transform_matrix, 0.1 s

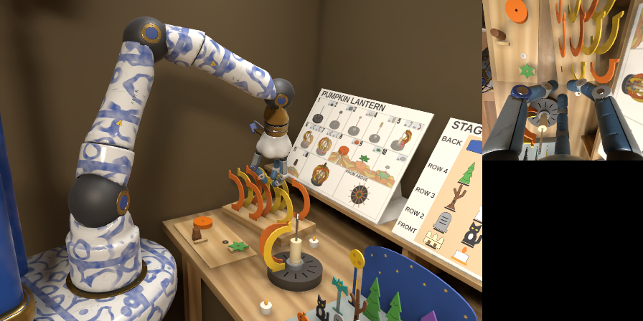R 535 -67 194, 19 19 -96, 71 -70 0, 17, tips 0 -17 146, 14 8 146, -15 8 147. Base. Camera -342 -685 616, 73 60 -33, 64 -77 1
matrix: 0.676 0.713 0.188 0.535 0.688 -0.701 0.189 -0.067 0.266 0.001 -0.964 0.194; gripper: 0.017; thumb: 0.000 -0.017 0.146; index: 0.014 0.008 0.146; middle: -0.015 0.008 0.147
base: 0.000 0.000 0.000

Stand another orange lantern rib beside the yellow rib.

matrix: 0.391 0.912 0.125 0.580 0.868 -0.411 0.279 -0.033 0.306 -0.001 -0.952 0.188; middle: -0.015 0.008 0.146
